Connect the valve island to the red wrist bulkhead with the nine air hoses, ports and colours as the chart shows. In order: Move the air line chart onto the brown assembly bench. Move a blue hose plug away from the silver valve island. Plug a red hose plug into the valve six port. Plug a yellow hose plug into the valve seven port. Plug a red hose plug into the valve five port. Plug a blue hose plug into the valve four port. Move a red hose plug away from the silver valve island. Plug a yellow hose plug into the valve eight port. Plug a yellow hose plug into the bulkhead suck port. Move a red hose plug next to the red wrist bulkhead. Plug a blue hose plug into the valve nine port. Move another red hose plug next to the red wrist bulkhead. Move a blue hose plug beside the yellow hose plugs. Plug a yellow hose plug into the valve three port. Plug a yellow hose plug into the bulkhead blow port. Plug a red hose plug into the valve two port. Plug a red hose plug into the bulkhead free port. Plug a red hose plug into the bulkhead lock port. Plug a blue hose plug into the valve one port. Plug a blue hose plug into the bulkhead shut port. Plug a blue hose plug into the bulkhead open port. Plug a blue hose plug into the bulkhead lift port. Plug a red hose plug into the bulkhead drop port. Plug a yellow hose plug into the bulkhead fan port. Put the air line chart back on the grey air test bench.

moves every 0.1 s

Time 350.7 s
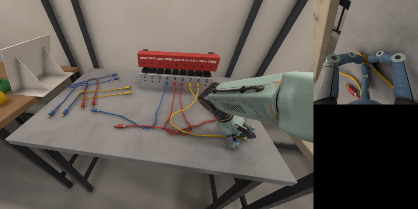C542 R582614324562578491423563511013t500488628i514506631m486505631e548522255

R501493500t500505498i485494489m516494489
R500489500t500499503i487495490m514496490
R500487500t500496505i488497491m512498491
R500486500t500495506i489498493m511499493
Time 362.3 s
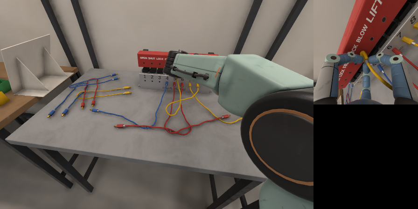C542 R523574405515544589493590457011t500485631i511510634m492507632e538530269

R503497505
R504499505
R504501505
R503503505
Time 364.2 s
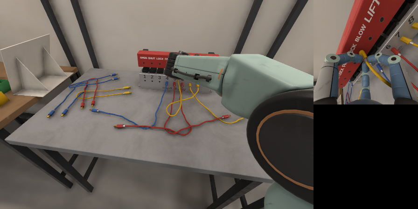C542 R523575404515544589493590457009t500484633i510508636m492504634e538529267

Rt500494501i509503496m490506498
Rt500493501i511504497m487508499
Rt500492501i512505499m486508501
Rt500497499i506503500m494504501
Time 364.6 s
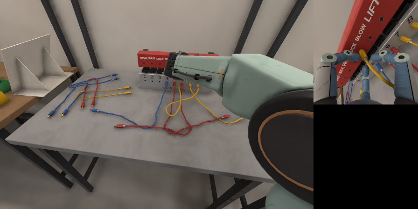C542 R523574403515544589493590457028t500477633i519511632m481511632e538529266

Rt500500499i501501500
hold
Ri499500501
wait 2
R500500499
R499500493
R498500486
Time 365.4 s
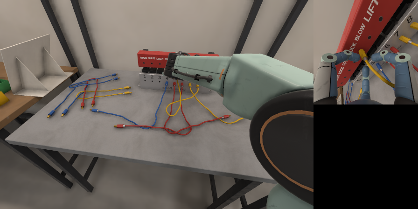C542 R523575403515544589493590457031t500477632i520512633m480512632e539528265

R496499478
R495497471
R495492467
R496487468
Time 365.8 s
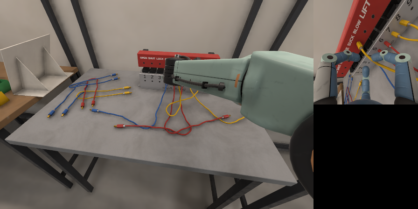C542 R521573390515543589493590457031t500477632i520512633m480512632e541522256

R496483474
R497481481
R498488490
hold
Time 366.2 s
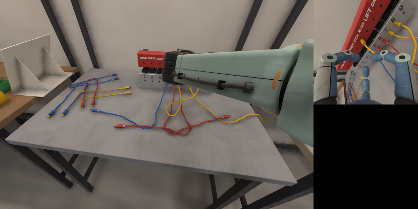C542 R519566381514543589493590457031t500477632i520512633m480512632e543518248

hold
hold
hold
Ri499499500
R500500500t500502499i496498498m503498499
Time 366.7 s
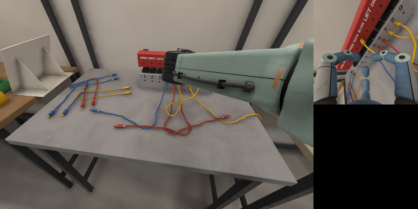C542 R519566381515544589493590457030t500477632i520511633m480512632e543518248

Rt500499500i499500500m500499500
Rt500502499i497498498m503498498
Rt500500501i501500501m500500501
Rm500500501
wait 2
R500497500
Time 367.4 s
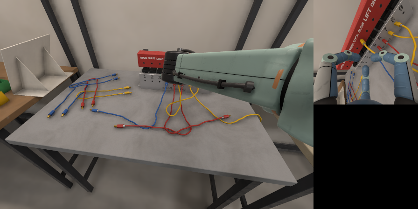C542 R519566381515544589493590457028t500478633i519511633m481511633e543518248

R500492499e499493499
R500487499e498486499
R500483500e497481499
R500480500e497479499
